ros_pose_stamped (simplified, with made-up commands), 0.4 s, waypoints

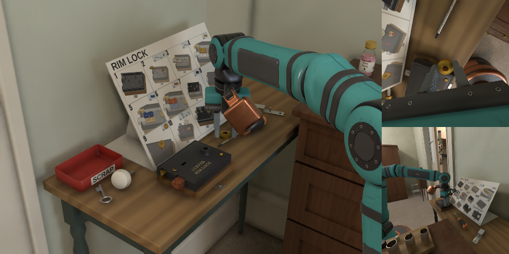R 761 -21 84, 0 1 -100, -41 -91 0, 32. Base. Camera -201 497 725, 79 -35 -50, -40 -92 1
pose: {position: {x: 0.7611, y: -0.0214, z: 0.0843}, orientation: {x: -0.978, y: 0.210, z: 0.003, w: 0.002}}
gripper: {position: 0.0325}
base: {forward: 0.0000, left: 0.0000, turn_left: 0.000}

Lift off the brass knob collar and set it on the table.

pose: {position: {x: 0.7824, y: -0.0994, z: 0.0242}, orientation: {x: -0.978, y: 0.209, z: -0.001, w: 0.003}}
gripper: {position: 0.0000}
base: {forward: 0.0000, left: -0.0002, turn_left: 0.000}
